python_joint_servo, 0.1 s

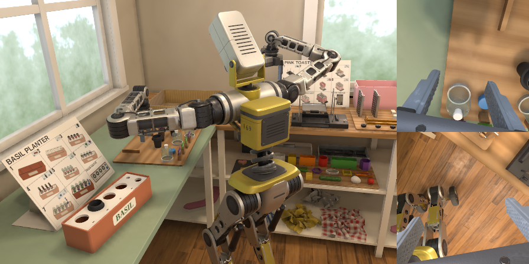R joints 2 105 32 120 -58 110 -141, 281 -349 1117, 0 0 -100, 0 -100 0, 110. L joints 83 71 -76 115 91 -98 86, 385 316 951, 0 0 -100, 68 -73 0, 61. Torso joints 375. Base. Camera -1021 865 1583, 79 -47 -39, -53 -85 -6
right.servo_j([0.041, 1.838, 0.551, 2.089, -1.015, 1.914, -2.453])
right.gripper.move(0.110)
left.servo_j([1.450, 1.239, -1.324, 2.001, 1.594, -1.711, 1.504])
left.gripper.move(0.061)
torso.move(0.375)
base.move(0.000, 0.000, 0.000)

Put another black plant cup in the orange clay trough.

right.servo_j([0.041, 1.841, 0.552, 2.086, -1.012, 1.915, -2.454])
left.servo_j([1.501, 1.071, -1.385, 1.883, 1.577, -1.695, 1.572])
torso.move(0.374)
